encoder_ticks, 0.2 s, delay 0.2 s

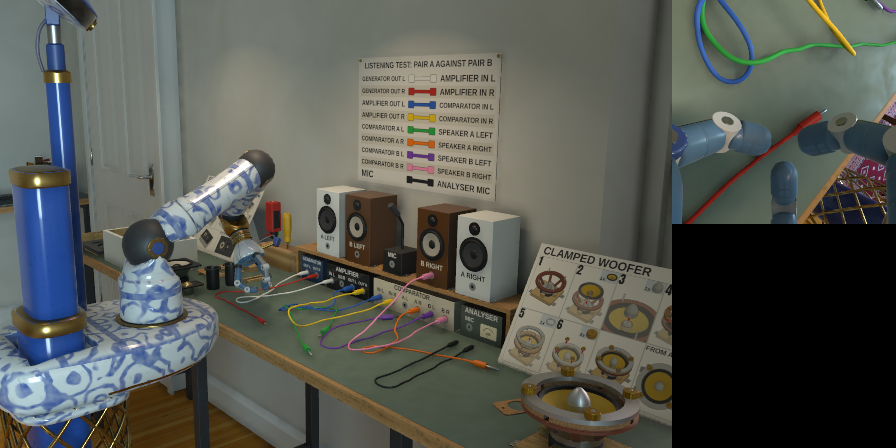R joints 1 62 57 97 112 -95 53, 456 139 73, 1 -62 -79, -89 -37 28, 20, tips 0 -18 133, 16 10 132, -16 9 132. Torso joints 527. Base. Camera -594 -1432 642, 63 75 -20, 77 -64 0
2064,2748,2693,3156,3319,971,2646,20,0,-18,133,16,10,132,-16,9,132,527,0,0,2048

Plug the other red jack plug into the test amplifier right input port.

2115,2737,2704,3197,3374,998,2726,20,0,-18,133,16,9,132,-15,9,132,527,0,0,2048
